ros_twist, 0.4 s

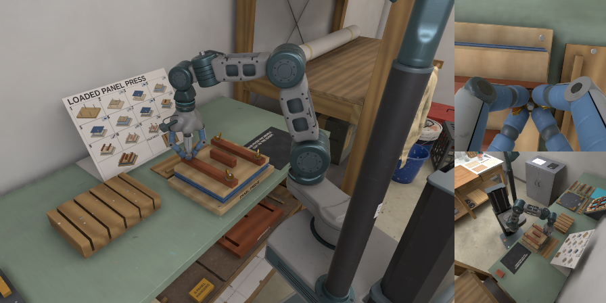R 510 230 105, 0 0 -100, 91 -41 0, 11, tips 0 -15 156, 16 0 157, 0 15 156, -15 0 156. Base. Camera -270 623 666, 69 -49 -54, -57 -82 2

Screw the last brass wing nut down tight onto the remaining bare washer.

twist: {linear: {x: -0.001, y: 0.005, z: 0.011}, angular: {x: 0.00, y: -0.02, z: 0.50}}
gripper: {position: 0.016}
thumb: {thumb_x: 0.000, thumb_y: -0.062, thumb_z: 0.033}
index: {index_x: 0.089, index_y: 0.003, index_z: 0.056}
middle: {middle_x: 0.000, middle_y: 0.094, middle_z: 0.065}
ring: {ring_x: -0.088, ring_y: 0.003, ring_z: 0.058}
cmd_vel: {linear: {x: 0.000, y: 0.000}, angular: {z: 0.000}}
